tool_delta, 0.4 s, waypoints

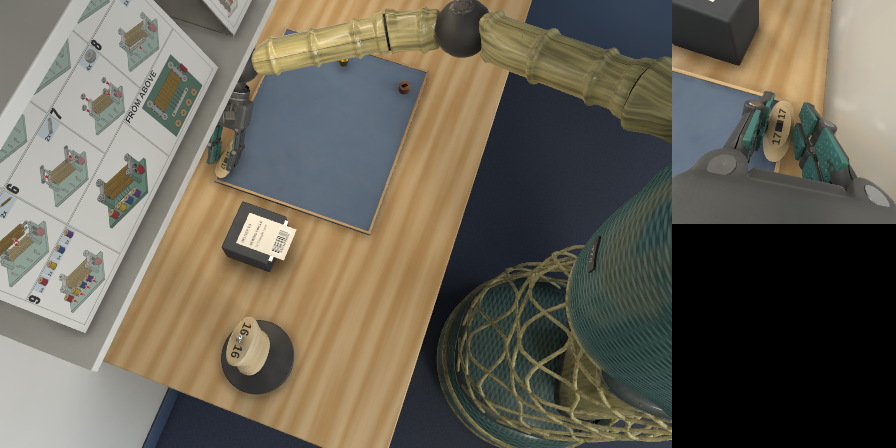R -267 1318 618, -25 71 -66, -94 -1 35, 35. Base. Camera 1369, 0 95 32, 100 0 0

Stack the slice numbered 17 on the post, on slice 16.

R575471480501500502494 B500500500
